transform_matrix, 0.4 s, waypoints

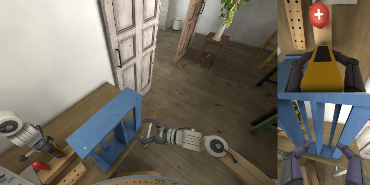R 330 -20 258, 41 80 -43, 89 -46 0, 69, tips 0 -43 146, 0 43 146. L 271 426 146, -1 1 -100, 63 78 1, 34, tips 0 25 145, 0 -26 146. Base. Camera 93 -1 803, 66 -2 -75, -4 -100 0
right matrix: 0.199 0.890 0.411 0.330 0.385 -0.457 0.802 -0.020 0.901 -0.001 -0.433 0.258; gripper: 0.069; thumb: 0.000 -0.043 0.146; index: 0.000 0.043 0.146
left matrix: -0.777 0.629 -0.007 0.271 0.629 0.777 0.015 0.426 0.014 0.007 -1.000 0.146; gripper: 0.034; thumb: 0.000 0.025 0.145; index: 0.000 -0.026 0.146
base: 0.000 0.000 0.000

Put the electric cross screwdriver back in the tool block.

right matrix: 0.199 0.890 0.411 0.330 0.384 -0.457 0.803 -0.020 0.902 -0.002 -0.432 0.258
left matrix: -0.777 0.629 -0.006 0.271 0.629 0.777 0.015 0.426 0.014 0.008 -1.000 0.142; gripper: 0.020; thumb: 0.000 0.005 0.138; index: 0.000 0.004 0.135
